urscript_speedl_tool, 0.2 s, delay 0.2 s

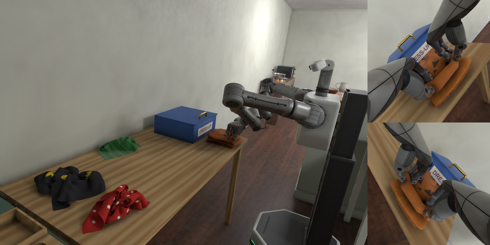R 425 576 1631, -9 100 5, -99 -9 8, 1, tips 17 43 134, 23 61 137, 7 60 134, -11 59 132. L 371 576 1533, -9 100 4, 66 9 -75, 3, tips 17 -42 134, 26 -61 136, 5 -61 136, -12 -59 133. Base. Camera 1426, 2 31 95, 100 -7 0

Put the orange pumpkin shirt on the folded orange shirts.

speedl(in_tool([0.001, -0.017, -0.007, 0.01, 0.04, 0.01]), a=5) # right
rq_move(121) # right
set_thumb([-0.002, 0.001, -0.001]) # right
set_index([0.001, 0.012, -0.007]) # right
set_middle([0.000, 0.028, 0.001]) # right
set_ring([0.000, 0.012, -0.004]) # right
speedl(in_tool([0.000, 0.020, -0.004, -0.03, -0.02, 0.00]), a=5) # left
rq_move(119) # left
set_thumb([-0.001, 0.004, 0.002]) # left
set_index([-0.007, -0.016, -0.007]) # left
set_middle([0.000, -0.021, 0.001]) # left
set_ring([0.000, -0.019, -0.002]) # left
set_base([0.000, 0.000, 0.00])
